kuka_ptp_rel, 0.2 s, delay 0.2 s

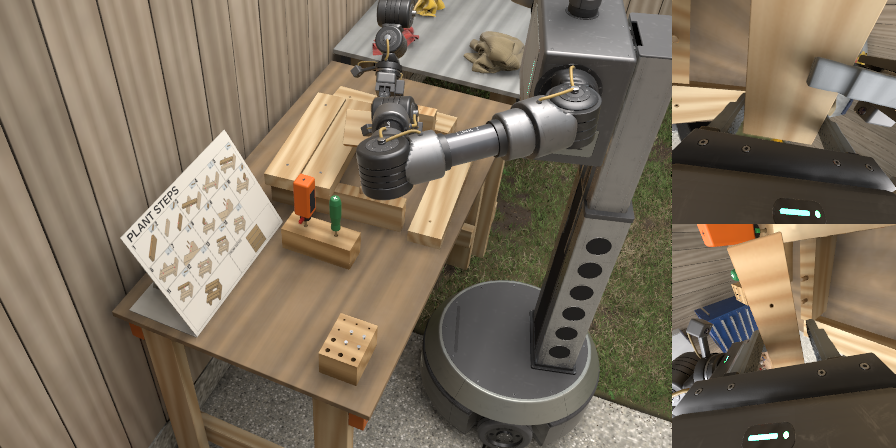R joints 91 32 -106 115 -31 2 -10, 460 -13 259, -1 71 -71, 0 -71 -71, 60. L joints 85 31 -102 125 -35 -10 -6, 400 1 246, -1 -71 -71, 1 -71 71, 89. Torso joints 800. Base. Camera 319 1454 1338, 13 -70 -70, -98 -17 0

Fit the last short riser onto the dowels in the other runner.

R: PTP_REL {A1 0.04, A2 -0.06, A3 0.03, A4 0.02, A5 -0.06, A6 0.04, A7 0.09}
R: GRIP(21.7)
L: GRIP(73.1)
